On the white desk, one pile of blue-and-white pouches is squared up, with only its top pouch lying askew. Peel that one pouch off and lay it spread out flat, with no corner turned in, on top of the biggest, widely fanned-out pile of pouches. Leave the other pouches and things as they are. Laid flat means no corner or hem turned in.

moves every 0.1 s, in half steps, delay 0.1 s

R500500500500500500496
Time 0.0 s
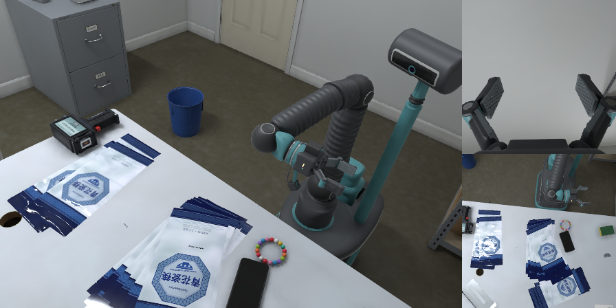C541 R580649401583507444554519582096e607642495

R488502501501502502500
R470506502505506507489
R449510504507512510500
R435512504507516514478
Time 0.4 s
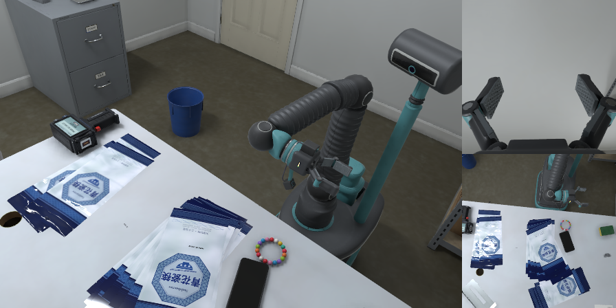C541 R576650402581511442556519581095e606642494

R416516505511518519500
R400520504513522522487
R390522506514524524500
R388520507514526527487
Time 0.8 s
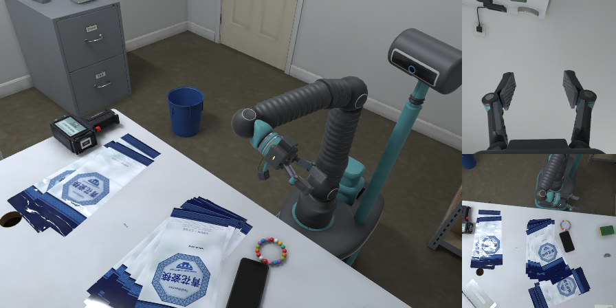C541 R557653403569526432564521574063e601642491

R387522506514526527500
R388522507514526527487
R386522508512524528500
R388520507512524528487
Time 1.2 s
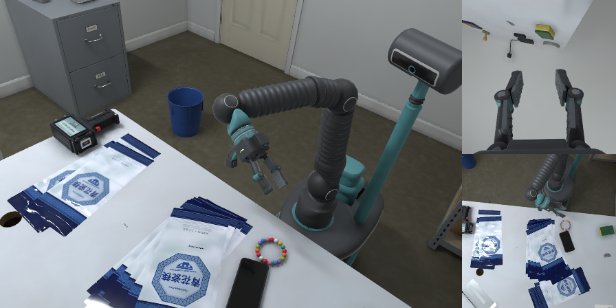C541 R533658404549545425572527564043e593643488

R388522507512526528500
R386522508512526531487
R386522508512524531500
R386522508513524530487
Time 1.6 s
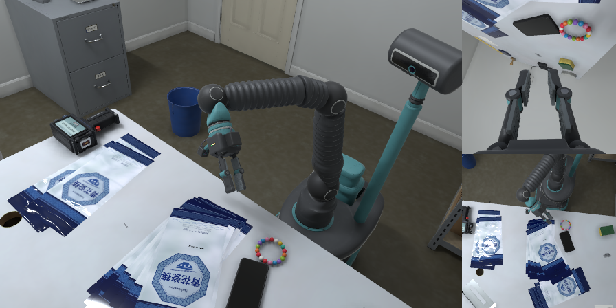C541 R509663406525559424575537554022e585644485

R388522510512524531500
R388522510512524531492
R388522510512524531500
R386522508513522532500
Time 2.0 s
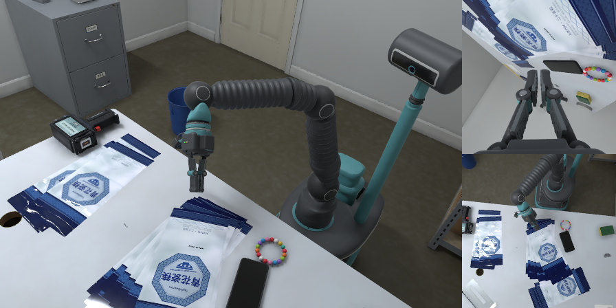C541 R486667409499569427575549545002e576647483

R386522508513522532500
R386524508513522532500
R389524509511522534500
R389526509511520534500
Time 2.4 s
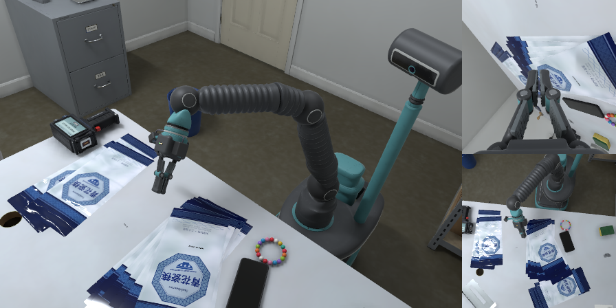C541 R462672411473572436569561540002e568650480

R389526509513520532500
R388528507515518531500
R391528505511514526500
R391532505508510521500
